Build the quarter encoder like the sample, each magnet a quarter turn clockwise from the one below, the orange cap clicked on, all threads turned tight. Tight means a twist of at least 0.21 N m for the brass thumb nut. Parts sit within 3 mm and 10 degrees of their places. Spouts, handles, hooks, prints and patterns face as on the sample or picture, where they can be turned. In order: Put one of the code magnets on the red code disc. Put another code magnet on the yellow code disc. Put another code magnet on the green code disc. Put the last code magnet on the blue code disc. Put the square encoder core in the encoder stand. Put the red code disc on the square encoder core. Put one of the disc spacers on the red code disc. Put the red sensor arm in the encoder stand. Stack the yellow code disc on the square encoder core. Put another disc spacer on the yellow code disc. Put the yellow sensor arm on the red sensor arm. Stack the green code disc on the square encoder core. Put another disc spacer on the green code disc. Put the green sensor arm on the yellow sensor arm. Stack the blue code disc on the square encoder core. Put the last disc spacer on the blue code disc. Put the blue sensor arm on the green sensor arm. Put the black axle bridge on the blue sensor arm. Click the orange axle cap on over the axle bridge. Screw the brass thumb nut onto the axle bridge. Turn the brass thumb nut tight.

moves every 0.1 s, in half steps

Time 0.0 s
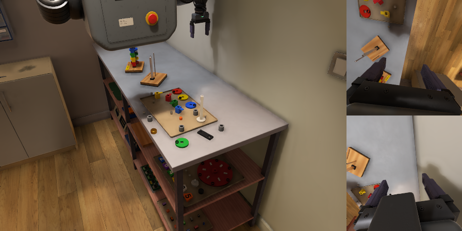C534 R538609624500600500590500544094e566491573 L428600563500600500410500456094e381478534

hold
B499503495
B497511484
B494522468
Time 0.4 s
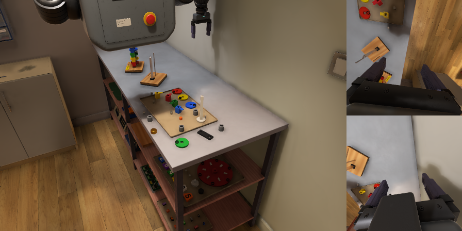C534 R541609619500600500591500541094e566491569 L428600562500600500409500459094e381478534

B492532454
B491539442
B490544435
B490546432
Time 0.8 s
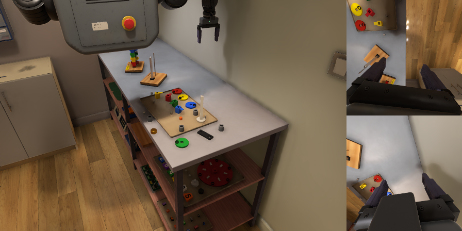C534 R548609591500600500597500523094e564491539 L427600555500600500403500477094e376478536

B490546433
B491542438
B492536446
B493528458
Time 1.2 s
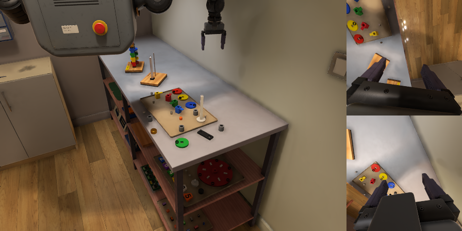C534 R551609562500600500600500505094e557491506 L425600549500600500400500495094e371478540

B495518473
B498507488
B499501495
B498500490
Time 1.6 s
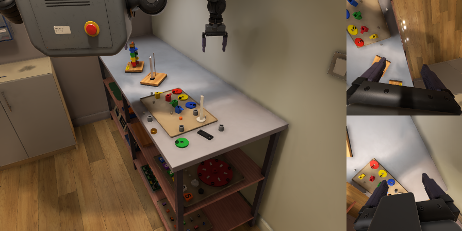C534 R551609555500600500600500501094e554491498 L425600548500600500400500499094e370478541

B497501481
B495501471
B493502463
B491503455
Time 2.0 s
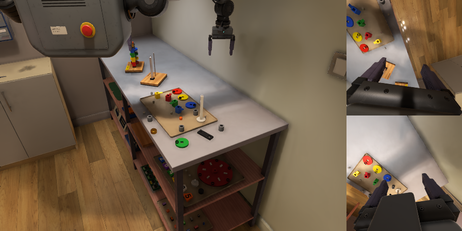C534 R558609540500600500600500491094e555491484 L432600545500600500400500509094e376478543

B490504448
B490504442
B489504436
B488504431
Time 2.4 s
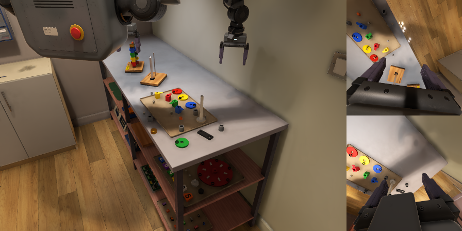C534 R568609508500600500596500473094e554491456 L445600536500600500404500527094e388478545

B487505427
B486505425
B486505422
B486506420
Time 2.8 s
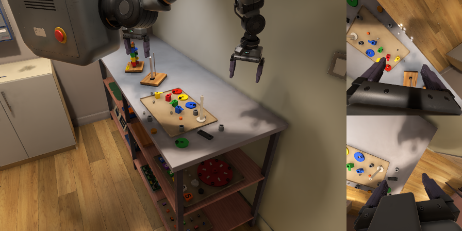C534 R571609466500600500587500451094e545491419 L458600523500600500413500549094e404478545

B485506420
B485505421
B486505422
B487505424
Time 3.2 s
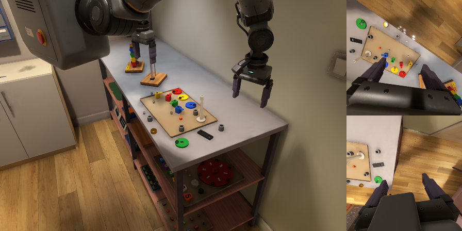C534 R563609423500600500572500431094e527491384 L467600506500600500428500569094e421478540

B488505428
B488504433
B489504438
B490504443
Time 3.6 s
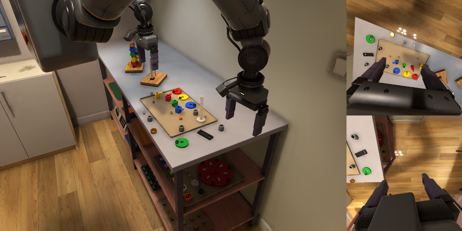C534 R549609390500600500557500418094e505491358 L472600490500600500443500582094e434478533

B491503449
B492502457
B493502465
B495502473
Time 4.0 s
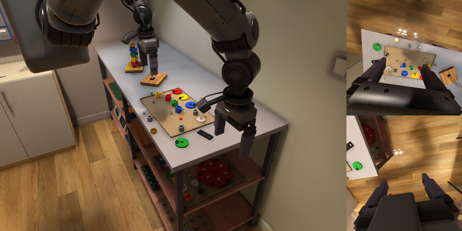C534 R537609371500600500546500411094e487491344 L473600480500600500454500589094e442478527

B497501481
B498501490
hold
hold
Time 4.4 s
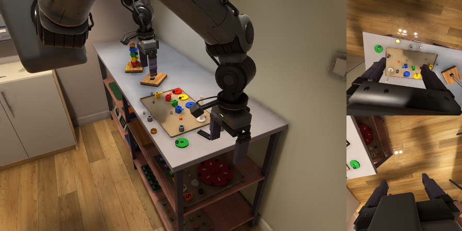C534 R534609368500600500543500410094e482491341 L473600479500600500457500590094e444478525

hold
hold
hold
L497510518500492500460
L494522541500484500460
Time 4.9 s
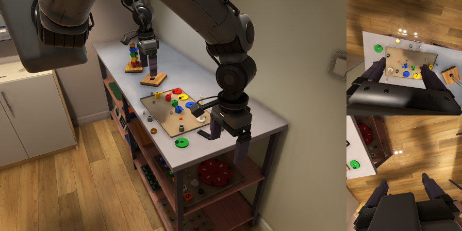C534 R534609368500600500543500410094e482491341 L473601480500600500454500589094e444479527

L493536564500474500460
L492546583500466500500
L489550591500462500460
L488550592500462500460e492550588
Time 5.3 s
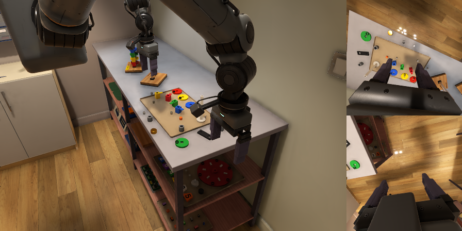C534 R534609368500600500543500410094e482491341 L471611497500600500434500575056e444484539

L491550591501464498466e486574609
L491550591501464498500e474588617
L489550591500462500500e462594608
L491552591500462500500e448590600
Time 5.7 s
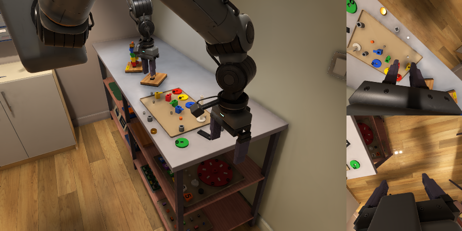C534 R534609368500600500543500410094e482491341 L469622517500600500416500554024e438503564

L490552593500462500500e441596586
L489550591502462501500e434588577
L489550591502462501500e435578560
L490552587500464500500e441562543
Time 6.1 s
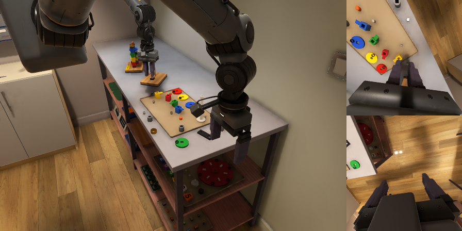C534 R534609368500600500543500410094e482491341 L466634538500600500404500527022e423522581

L491560576501464498500e456552528
L494566562501464498500e466554521
L496576546500462500500e478564511
L497580533500464500500
